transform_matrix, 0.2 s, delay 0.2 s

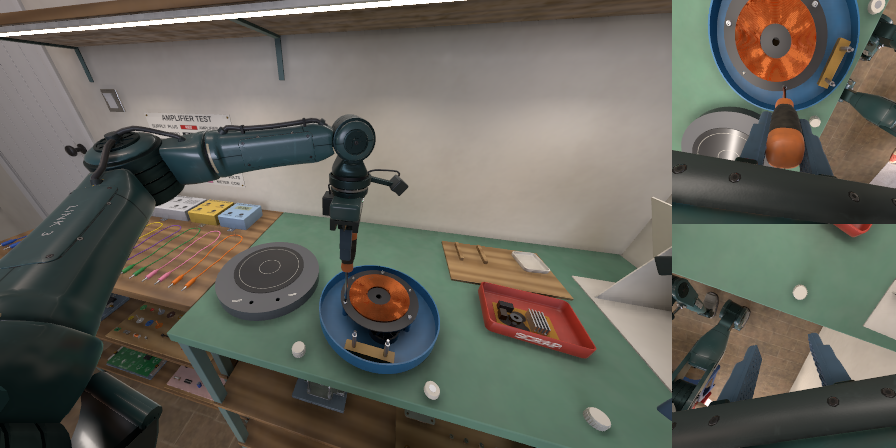R 367 -310 174, -1 -1 -100, 64 -77 0, 54. L 457 139 211, 0 1 -100, -98 -18 0, 29. Base. Camera 113 32 481, 80 30 -51, 35 -94 0
right matrix: 0.772 0.636 -0.009 0.367 0.636 -0.772 -0.007 -0.310 -0.012 0.000 -1.000 0.174; gripper: 0.054
left matrix: 0.180 -0.984 -0.003 0.457 -0.984 -0.180 0.011 0.139 -0.012 0.001 -1.000 0.211; gripper: 0.029
base: 0.000 0.000 0.000

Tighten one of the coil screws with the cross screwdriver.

right matrix: 0.772 0.636 -0.010 0.367 0.636 -0.772 -0.007 -0.310 -0.012 -0.001 -1.000 0.175
left matrix: -0.705 -0.710 -0.003 0.460 -0.710 0.705 0.004 0.138 -0.001 0.005 -1.000 0.206; gripper: 0.000
